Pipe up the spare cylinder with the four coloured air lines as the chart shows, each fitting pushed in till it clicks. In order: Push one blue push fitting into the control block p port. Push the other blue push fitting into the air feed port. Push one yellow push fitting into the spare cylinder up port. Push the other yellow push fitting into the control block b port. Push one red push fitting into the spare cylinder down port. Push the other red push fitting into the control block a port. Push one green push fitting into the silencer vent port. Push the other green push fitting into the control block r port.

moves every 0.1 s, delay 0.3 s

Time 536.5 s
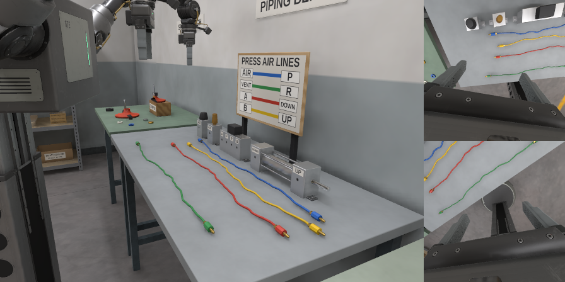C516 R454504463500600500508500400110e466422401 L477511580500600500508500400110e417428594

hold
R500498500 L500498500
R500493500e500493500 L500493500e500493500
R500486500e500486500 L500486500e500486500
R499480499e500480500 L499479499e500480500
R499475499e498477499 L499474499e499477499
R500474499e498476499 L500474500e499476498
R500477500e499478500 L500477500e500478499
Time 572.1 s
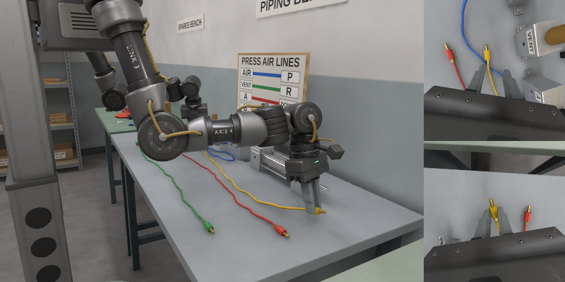C516 R560589401517597480423500436016e474542399 L485583566507595529600493498036e404541552

R500508499500510500500 L498507504500490499500
L499504501500495499500
R500501500499502500500
R499500500
hold
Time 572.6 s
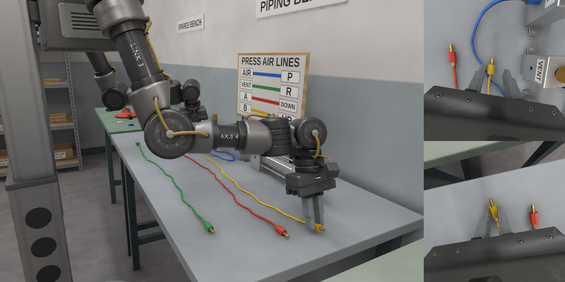C516 R560597399512597477410500456016e477541398 L482588572502596529597491522036e403541554

hold
hold
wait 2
R500501500500500500510 L498500506500499501489
L496502512499499502500
R500501500 L496509514499498503500
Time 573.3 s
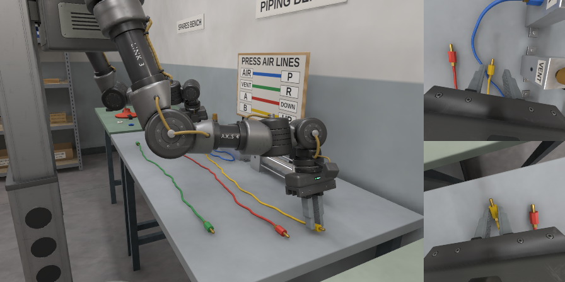C516 R560597399511596476410500457016e477541398 L482588572502596529597491522036e403541554

R500502500 L497516512498498503500
R500503499 L498521508498498503500
R501503499 L499522503499498503500
R501503499 L499517500499498503500
L500510499
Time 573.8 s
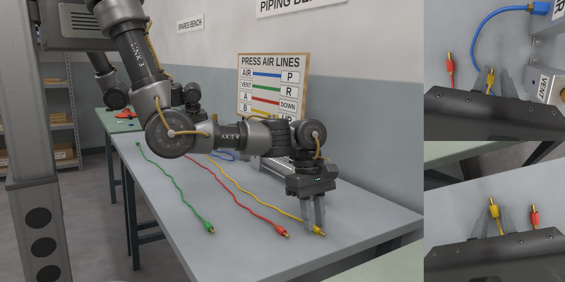C516 R560598399511596476410500457026e477541398 L480592578497596526597496525025e404541554

R500501499 L501505497
L502502493500500500500
L503500489
L504499488
L504499488
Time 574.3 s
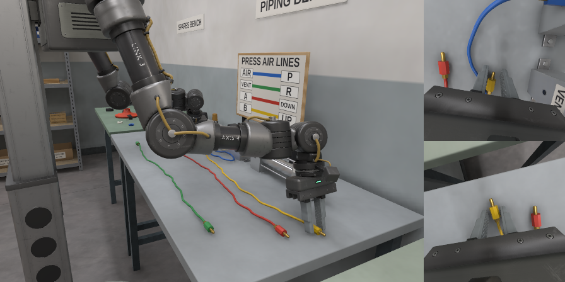C516 R560599398511596476410500457026e477541398 L480599577493597525596500527025e407540553

L503500489
L502500491
L501500495
hold
L500500499
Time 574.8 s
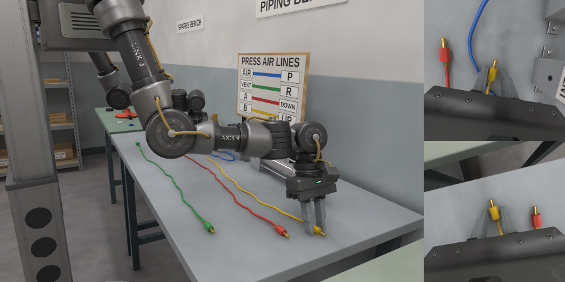C516 R560599398511596476410500457026e477541398 L482599571493597525596500527025e408540552

hold
hold
hold
R500500500500500500474 L500500500500500500475
hold
hold
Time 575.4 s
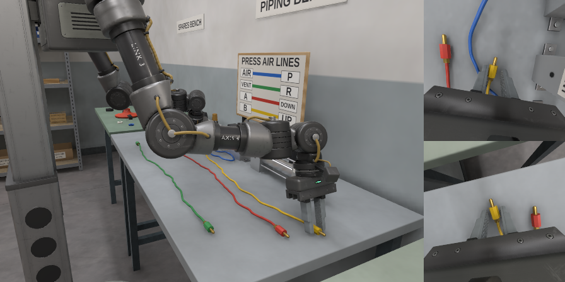C516 R560599398511596476410500457026e477541398 L482599570493597525596500527025e408540551

hold
hold
hold
R500497500500499500500 L500497500
R500494500500498500500 L500493500500501500500
R500488501500494500500 L501485500500506500500
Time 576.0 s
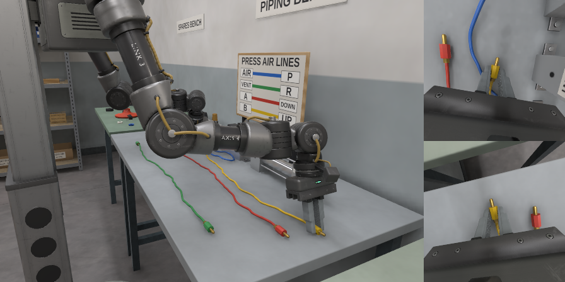C516 R560599398511596476410500457016e477541398 L482599570493597525596500527016e408540551

R500480502501487500500 L503476499500512500500
R500475505500482500500 L506471494500516500500
R501473508500480500500 L511472487500518500500
R501476514500480500500 L516478479500518500500
R500481520500480500500 L520484474500518501500
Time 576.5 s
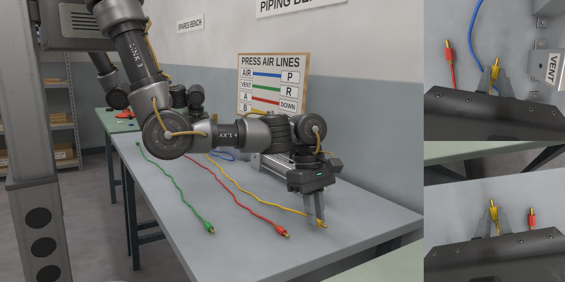C516 R560593399514597478416500446016e476541397 L483591570496597526599499516016e408540552

R497487525500480501500 L521489471500518501500
R496490528500480501500 L520492470500519500500
R494493529500480500500 L519495469500519499500
R493494529500480500500 L519496469499518499500
R492497529501480500500 L520497469499518500500
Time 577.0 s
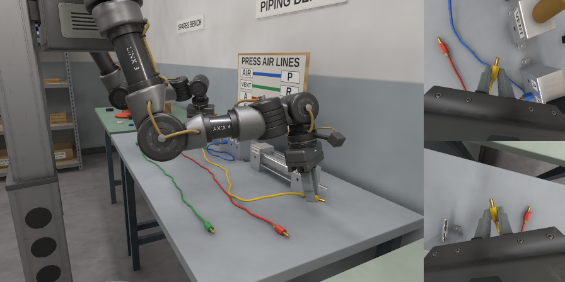C516 R560583408521597485441500419016e473543402 L492582558504596526599500483016e412540549

R492498529501480500500 L520498468500519500500
R492499528500480500500 L519499468500518500500
R492499528500480500500 L518500468500518500500
R491501529500479500500 L519500468499519500500
R491502529500479500500 L519502468499519499500
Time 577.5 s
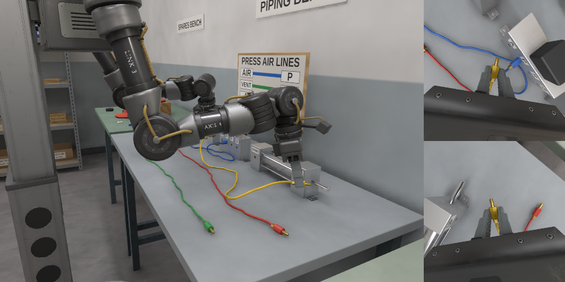C516 R556581423525596493474500403016e469545410 L502581541513596523587500451016e419538542

R492505528500480501500 L519504468500518499500
R494508527501480501500 L520506469500518500500
R497512522501480500500 L518509476500518500500
R500515516500480500500 L515514483499518500500e514491499
R503514508500482500500 L511515492499516500500e510493504
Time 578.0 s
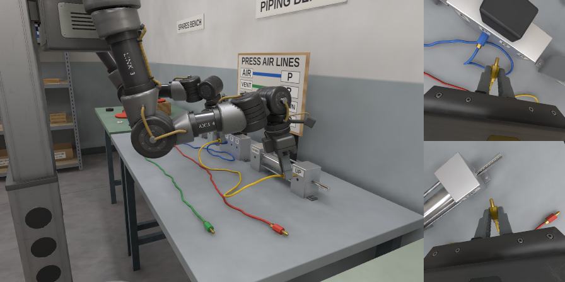C516 R552582438526597503511500401016e465546418 L512582525520596518567500426016e426535536

R503510504500486500500 L506512497499513500500
R501506502500491500500 L503507500500509499500
hold
hold
L499500500
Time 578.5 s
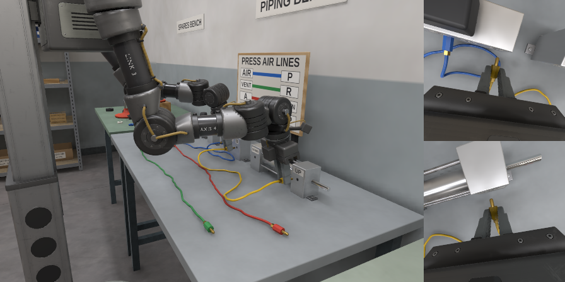C516 R553588444523597511540500408016e466545424 L518588519524596511544500410016e432531535

hold
hold
hold
hold
hold
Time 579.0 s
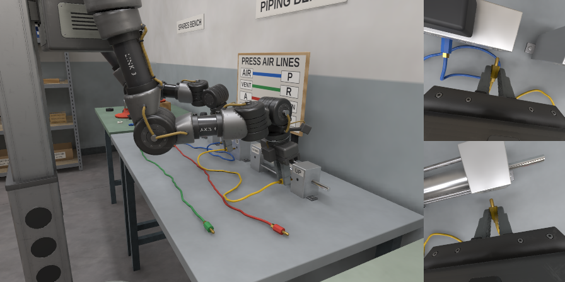C516 R553589444523597511542500409016e466545424 L518589519525596511542500409016e432531536

hold
R504500499 L501500504
R508499497 L502500508
R509499498 L503500508500500499500
R507500500 L504499505
R506500503 L506499504
R508499504 L509499504
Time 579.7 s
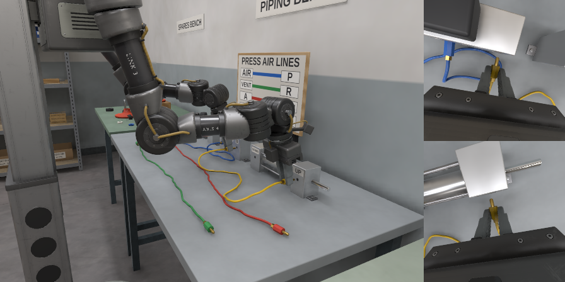C516 R555588443523597511542500409016e467545424 L518589521525596511542500409016e432531537

R511499505 L511500505
R513500506500500500500 L513499506
R515499507 L515500507
R515499507 L516500507
R515500506 L515500506
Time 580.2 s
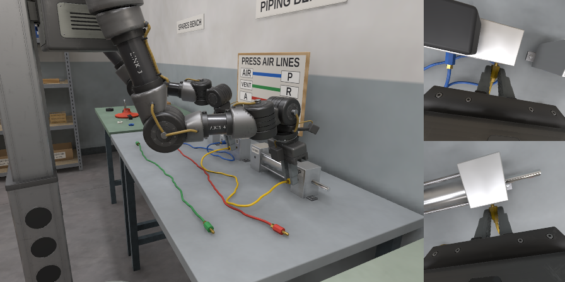C516 R558589444522597510542500409016e472544423 L522588523525596511542500409016e435529538

hold
R509500503 L507500502
R502499500 L503500500
R499499499 L500500499
R497499499 L498500499
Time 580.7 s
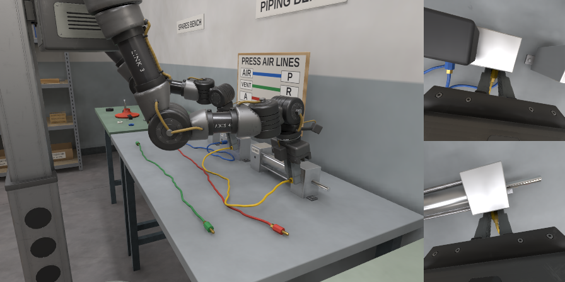C516 R560589445521597510542500409016e476542423 L523588524524596511542500409016e439527537

L498500499
R498499499
hold
hold
hold
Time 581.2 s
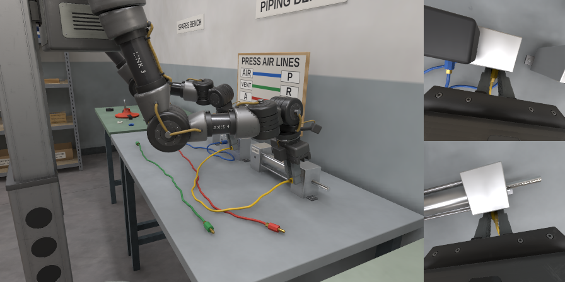C516 R560589445523597511542500409016e473543423 L523589524526596511542499409016e436528538

R497499499500500500520 L498499499500500501520
hold
hold
hold
hold
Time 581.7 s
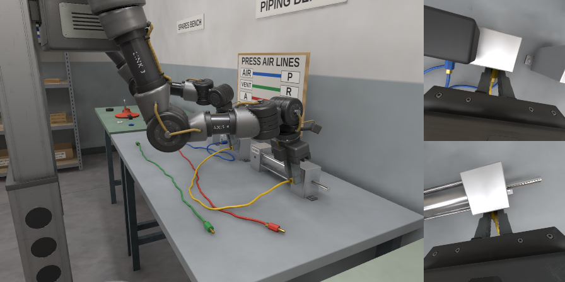C516 R560589445523597511542500409022e473543423 L523589524525596512542500409016e436528538

hold
R500499500 L499498500
R499496499500501500500 L497494499500499500500
R496490498500504500500 L493487500500495499500
R493485496500508500500 L487481501499489498500
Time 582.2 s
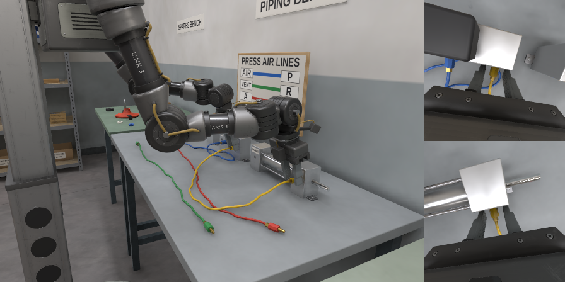C516 R559589445523597511542500409036e473543423 L523588523525596511542500409036e436528538

R491482493500512500500 L479480506499484498500
R490483488500514500500 L473486513499482499500
R489487484500514500500 L470492519498481499500
R489493481500514500500 L470497521498481498500
R489497479500514500500 L470500521499481498500
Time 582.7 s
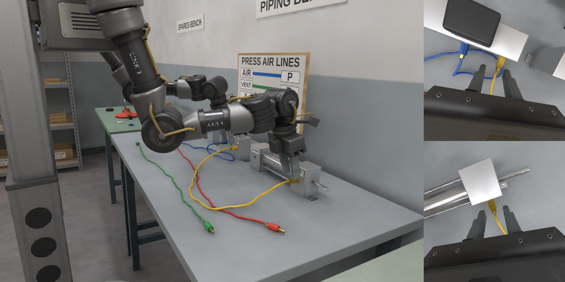C516 R557582442524597508530500405036e470544424 L516581525525596514557497418036e430533537

R489499478500514500500e490503490 L470501521499481499500
R489500478499514500500e490503490 L470501521498481499500
R489501478499514500500e490503488 L470502522498481499500
R489503477500514500500e489502486 L471503522499481498500
R490503477500515500500e489502485 L471503523499481498500
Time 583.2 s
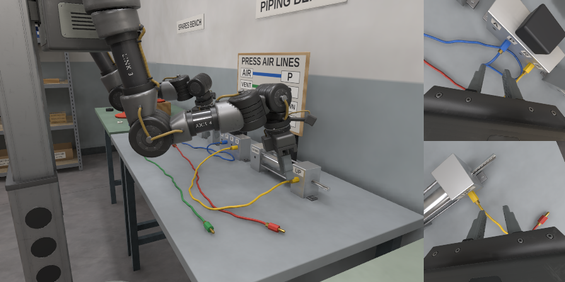C516 R551579432526597502505500400036e464546421 L501579535522596519581493441036e416540540

R490503478500514500500e490502485 L471504522499482498500
R490503478500514500500 L471504522498481499500
R490504478500514500500 L471504522498481499500
R490505478500514500500 L471505522498481498500
R490505478500514500500 L471505522499481498500
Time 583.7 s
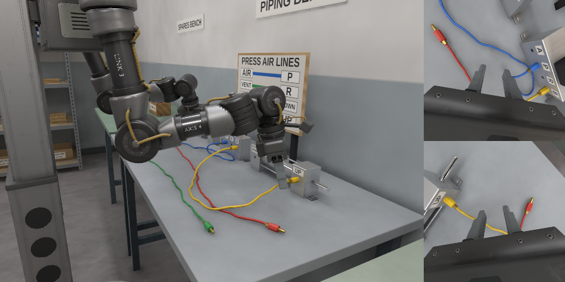C516 R545581421525597495479500402036e458547414 L486581547518596523595488472036e402544545

R490505478500514500500 L471505522499482499500e476502505
R490506478500514500500 L471506522499481499500e476501503
R490507478500514500500 L471507522498481498500e476501503
R491507480499515500500 L474507520498481498500e478500504
R492507483499515500500 L477508517499481498500e482500503
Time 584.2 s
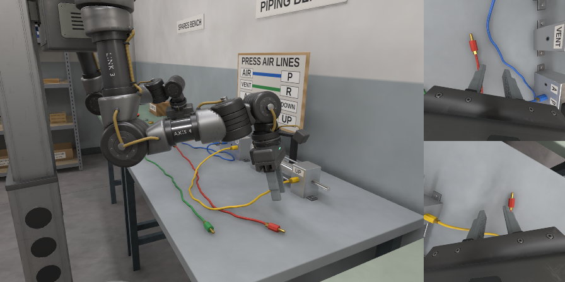C516 R540583409523597489455500411036e453547407 L471583559513596525599485506036e389545549

R495507488500512500500 L483506512499484499500e488499503
R497507493500509500500 L490506508499488499500e493499503
R499504497500507500500 L495505505499492499500e497499502
L498503502500496500500e499500501
R500500500 L499500500
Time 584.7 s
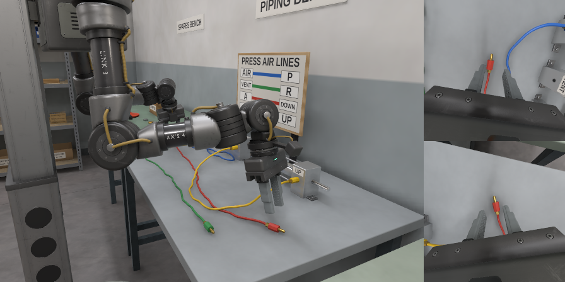C516 R536587401520597483435500424036e450547400 L459587567508596525591483537036e379545550

hold
hold
R500507500500499500500 L502507498499500502500
R500515500500498500500 L504514496497501505500
R499522499500498500500 L504521496496501508500
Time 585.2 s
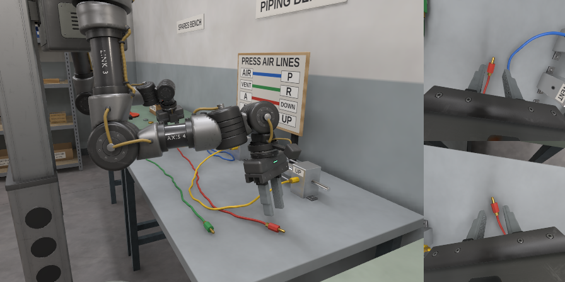C516 R536588400519597482432500427036e450547398 L459588568507596526589483541036e378545550

R500524499500497500500 L503523498496502509500
R500520500 L501520499496502508500
R500512501500498500500 L500513499497501506500
R499505500 L499506500
L500502500500500501500
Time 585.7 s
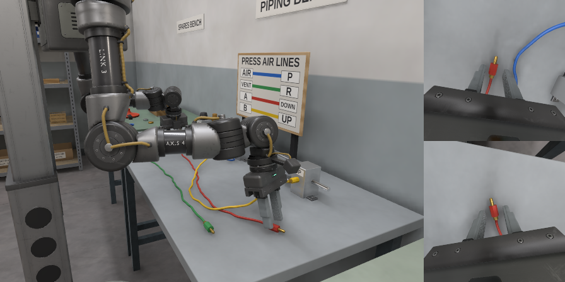C516 R536597400519597483434500425036e449546396 L460597567496598520591495540036e384546547

L499500500
R500500500
hold
R500500500500500500465 L500500500499500500464
hold
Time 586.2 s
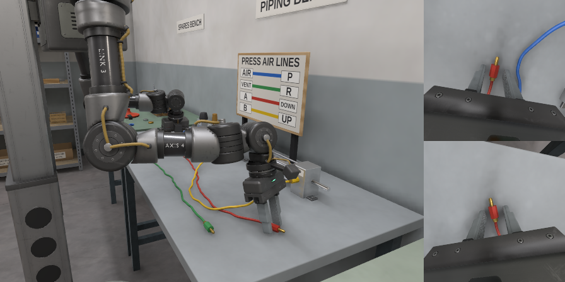C516 R536599400520597483435500424036e449546395 L460599567492598519592500540036e387546546

L500500500500500500500
hold
hold
hold
R501496500 L500498500500501500500
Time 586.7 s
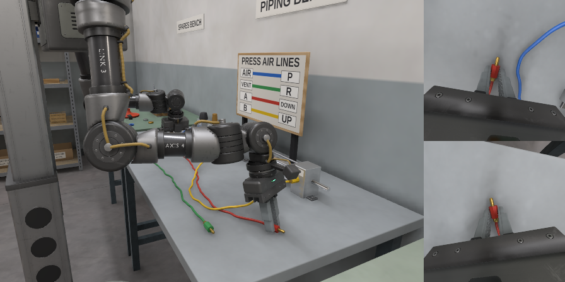C516 R536599400520597483435500424016e449546395 L460599567492598518592500540016e387546546

R501490501500499500500 L500494500501502499500
R503481505500495500500 L502488501501506498500
R507471513500490500500 L504481502501513498500
R510468525500487500500 L508477502501517498500
R509474536500486500500 L514476501502519499500
R506482545500485500500 L520479500502520499500
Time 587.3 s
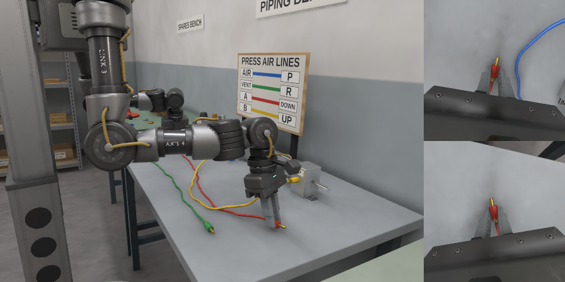C516 R536595401520597484437500422016e449546397 L460597567494598519593498536016e386546546

R503488549500485500500 L524482498501520499500
R499491551500485500500 L526486495501520499500
R496494550500485501500 L527489493501520499500
R495495551501485501500 L527492490501520499500
R493497551501486501500 L527494488501520500500
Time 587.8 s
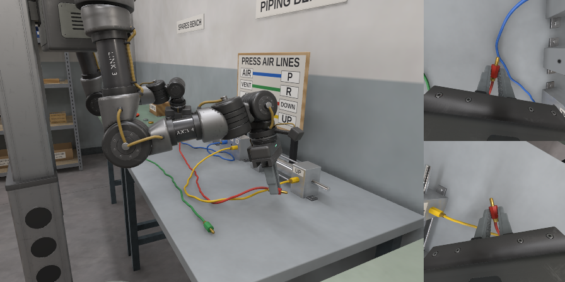C516 R540583420524596489459500409016e454547405 L468586567504597522600495503016e390546546

R492498551501485500500e506500518 L526495486501520500500
R491499550500485500500e506499518 L526496485501520500500
R490499550501485500500e507499518 L525498484500520500500
R489499551501485500500 L525499483500520501500
R489500551501485501500 L524500482500520501500
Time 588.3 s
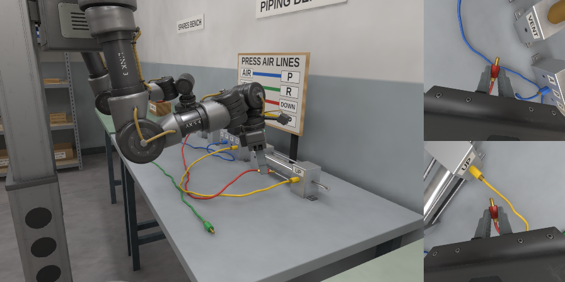C516 R537581446526597495485499401016e459547412 L482581561512597521594495467016e400544544

R489501550500485501500 L524501482500520501500
R488503550500485500500 L523504482500520502500
R488504549500485500500 L522507483500521502500
R490508544501485500500 L519511487500521502500
R494513535501486501500 L514515493500520502500
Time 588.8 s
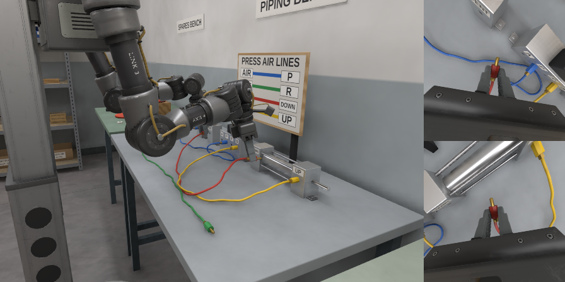C516 R532581472525597503511500401016e464546421 L495581553518597516577497436016e410542540

R498516524501487501500 L509515498499518502500
R501514513501490500500 L505510500499514502500
R502509504501493500500 L502505500499508501500
L501501500500504501500
L500500500
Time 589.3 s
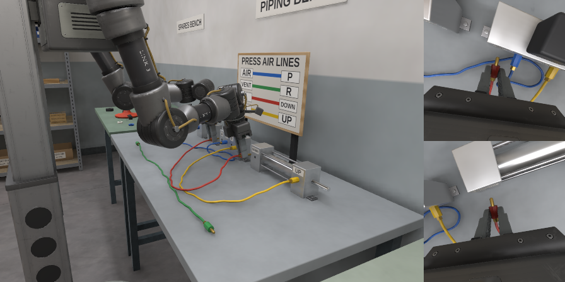C516 R529586492523597509536500407016e470544428 L504587547518598510549500413016e418539540

hold
hold
hold
R500500500
hold
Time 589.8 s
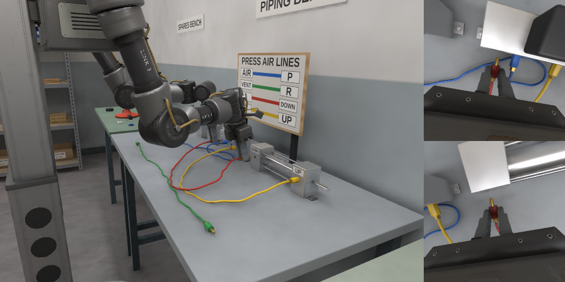C516 R529588493523597511542501409016e470544428 L504589547517598508542500409016e419538540

hold
R504500499 L501500504
R508500498 L502500508
R508500498 L504499508
R507500500 L504500505
R507499503 L506500504
R509499504 L508499505
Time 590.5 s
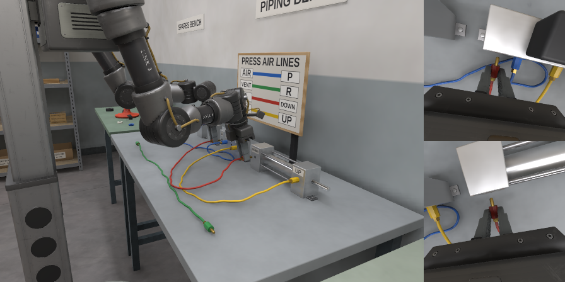C516 R531588493523597511542500409016e471543428 L505589549517598508542500409016e420538541

R511500505 L511499506
R513499506 L513500506
R516500507 L516500507
R516500507 L516500507
R515500507 L515500507
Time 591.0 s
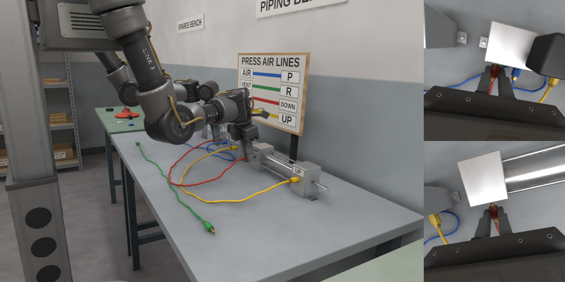C516 R534588494522597511542500409016e474542430 L508589551517598508542500409016e423536542

hold
R507500503 L507500503
R502500501 L503500501
R500500500 L500500500
R498500499 L498500499
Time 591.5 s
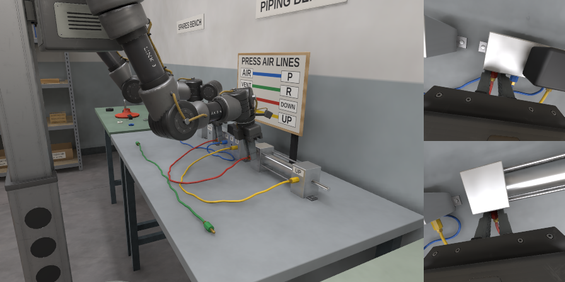C516 R537588495521597510542500409016e477541433 L510589552515599508542501409016e427533544

hold
R498499499
hold
hold
hold
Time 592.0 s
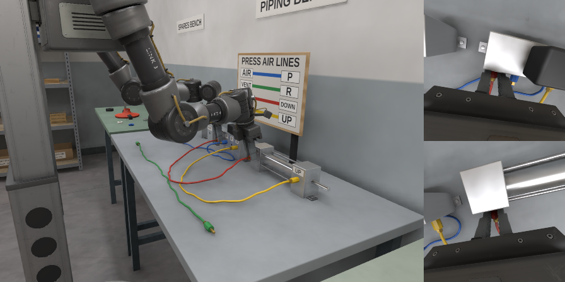C516 R537588495523597511542500409016e475542431 L510589552517598508542500409016e425535543

hold
R498499499499500500521 L498500499500500500520
hold
R498499499500500500500
L500499500
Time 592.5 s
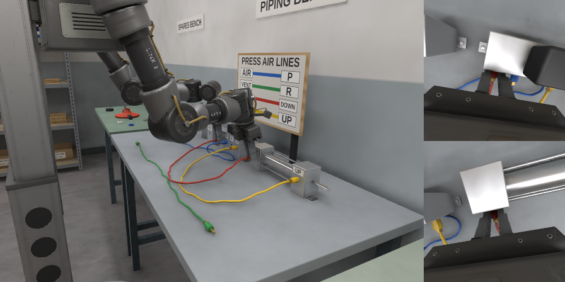C516 R537588495523597511542501409016e475542430 L510589552517598508542500409016e424535543

R499498499 L500497500
R498493498501501499500 L498492499500499499500
R493486493501505498500 L491486498501495497500
R487479484501511498500 L481480499501489496500
R483479473502515499500 L471480501501484497500
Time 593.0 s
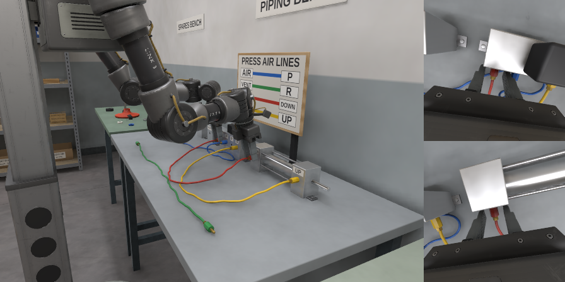C516 R536588494523597511542500409037e475542430 L509588552517598508542500409036e424535543

R482486464502518499500 L463486505501481497500
R482494459501519499500e477508470 L459493508501480497500
R483498457501519499500e479506467 L458497509501480497500
R484500457501519499500e479504466 L458499509501481497500e461510501
R484501456501518499500 L457501510501481497500
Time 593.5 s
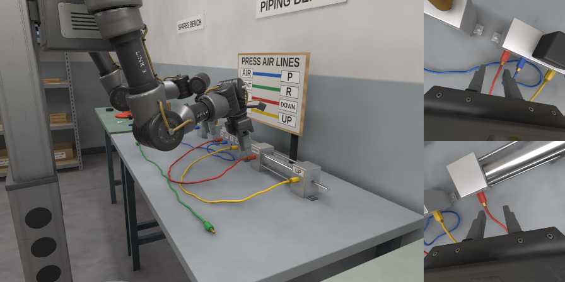C516 R530580484527596509524502403037e466545424 L498580552521597513559498420036e413541539

R484501457501518499500 L458502511500481498500
R484502456500519500500 L458503510500481498500
R484503457500519500500 L458503510500481498500
R484504457500518500500 L458503510501481498500
R484503458501518500500 L459503510500481499500
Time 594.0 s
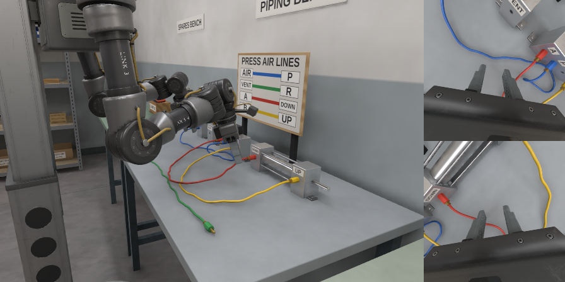C516 R521579462531595501490504401037e455547406 L477579558520596521583495445036e392546540

R484503457500518501500 L458504511500481499500
R484504456500518501500 L458504511500481499500
R485505457500518501500 L459504511500482499500
R484505457500519501500 L458505510500481499500
R484505457499519502500e474491484 L459506510500481500500
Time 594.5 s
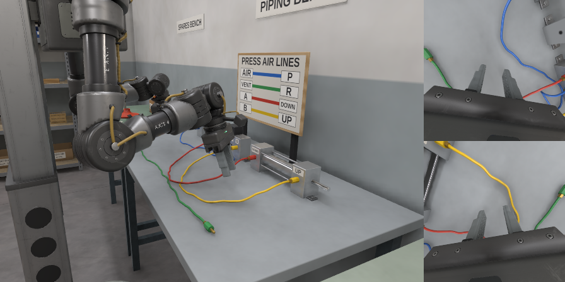C516 R512581440529595492458505409037e444545389 L455581563515595528597492476036e372546544

R484506457499519502500e472491487 L459506510500481500500
R484507458499518502500e472491490 L459506511499481500500
R486507461499518502500 L462506510499481500500
R488506465500518502500 L466507508500481500500e478494495
R491507474500517502500 L475507506500483501500e486496497
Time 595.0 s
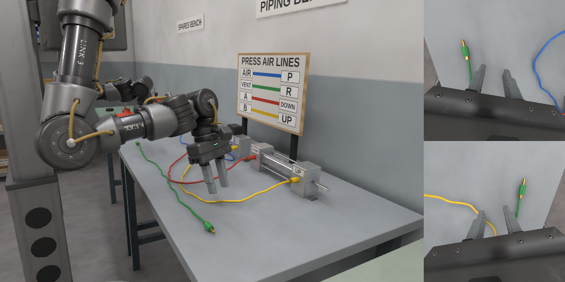C516 R504584417523596483430504428037e430540380 L433584568506595531599490510036e354542547

R494506484499513502500 L485507504499487501500
R497504492499508502500 L493504502499492501500
hold
R500501499500501500500 L499501500500499501500
hold
